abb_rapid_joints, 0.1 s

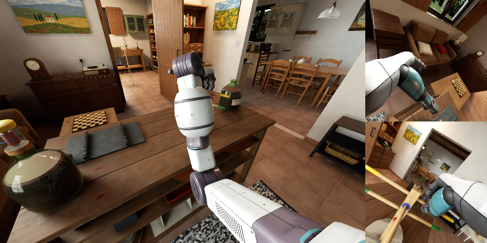R joints 80 5 4 107 -52 -101 22, 788 -452 286, 18 -41 -90, 38 -81 44, 7, tips 22 45 152, 33 72 155, 8 71 154. L joints 56 53 24 127 43 -105 112, 649 532 359, 78 -36 -51, -23 -92 31, 119, tips 21 14 152, 30 -130 154, 6 -130 154. Torso joints 334. Base. Camera 244 -39 524, 75 -37 -55, -44 -90 0
T_ROB_R: MoveAbsJ [79.8,4.5,4.3,107.1,-51.7,-101.4,22.2], vmax, fine, tool0;
T_ROB_R: g_MoveTo 6.7;
T_ROB_R: Set_thumb [22.0,44.7,152.5];
T_ROB_R: Set_index [33.0,72.3,154.5];
T_ROB_R: Set_middle [8.5,71.4,154.0];
T_ROB_L: MoveAbsJ [55.6,53.2,24.3,127.4,43.3,-104.6,111.7], vmax, fine, tool0;
T_ROB_L: g_MoveTo 119.0;
T_ROB_L: Set_thumb [21.4,13.5,151.9];
T_ROB_L: Set_index [29.9,-129.6,153.6];
T_ROB_L: Set_middle [5.8,-130.1,154.5];
Set_torso [334.4];
Set_base [0.0,0.0,0.0];

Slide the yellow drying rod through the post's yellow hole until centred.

T_ROB_R: MoveAbsJ [80.0,4.5,4.2,106.8,-51.8,-101.3,22.3], vmax, fine, tool0;
T_ROB_R: g_MoveTo 0.0;
T_ROB_R: Set_thumb [23.8,58.4,148.3];
T_ROB_R: Set_index [32.6,65.1,151.8];
T_ROB_R: Set_middle [8.1,64.5,150.7];
T_ROB_L: Set_index [29.9,-129.5,153.6];
T_ROB_L: Set_middle [5.8,-130.0,154.5];
Set_base [0.0,-0.1,0.0];
